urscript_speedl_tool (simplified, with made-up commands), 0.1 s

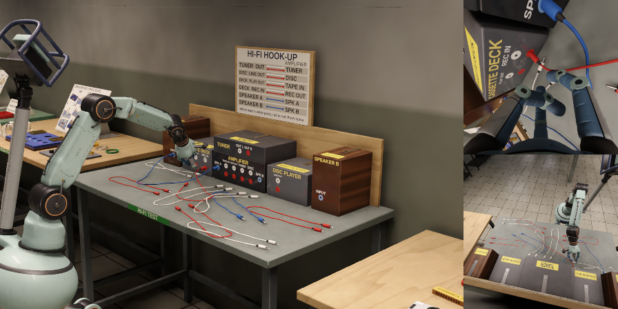R -168 674 2548, 25 77 59, -60 60 -53, 29, tips 0 28 101, 17 10 147, -17 10 146. Base. Camera 745, 0 24 97, 100 0 0

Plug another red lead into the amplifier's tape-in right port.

speedl(in_tool([-0.017, 0.039, -0.041, -0.72, -0.58, -1.00]), a=5)
rq_move(204)
set_thumb([0.000, 0.000, 0.000])
set_index([0.000, 0.000, 0.000])
set_middle([0.000, 0.000, 0.000])
set_base([0.000, 0.000, 0.00])
